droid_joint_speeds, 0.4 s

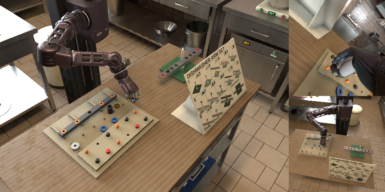R joints 107 68 -116 117 52 -62 74, 503 -286 99, 3 -1 -100, 97 -22 4, 10, tips 12 27 104, 21 49 106, 6 50 106, -8 35 48, -18 35 43. Torso joints 672. Base. Camera 981 -1005 913, -37 64 -68, 86 51 1

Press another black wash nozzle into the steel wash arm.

[-0.06, -0.70, 0.11, 0.07, 0.00, -0.38, 0.67, 1.00, 0.000, 0.000, 0.000, 0.000, 0.000, 0.000, 0.000, 0.000, 0.000, -0.001, 0.003, -0.001, 0.000, 0.000, 0.000, -0.001, 0.000, 0.000, 0.000]
